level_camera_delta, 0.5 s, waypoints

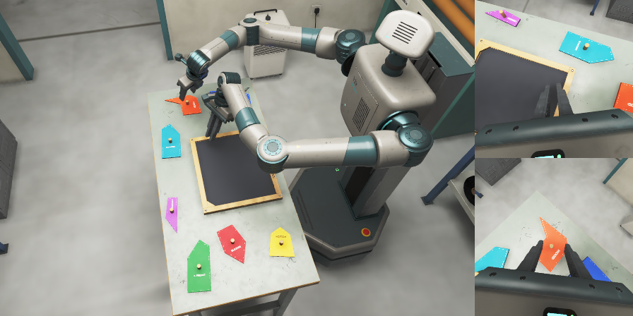R -211 1159 1119, -28 93 26, 68 0 73, 56. L -100 1165 890, -30 92 -25, -64 0 76, 15. Base. Camera 1231, 1 83 56, 100 -1 0

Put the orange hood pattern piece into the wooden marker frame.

R500500500 L468477427499543500518 B500500500
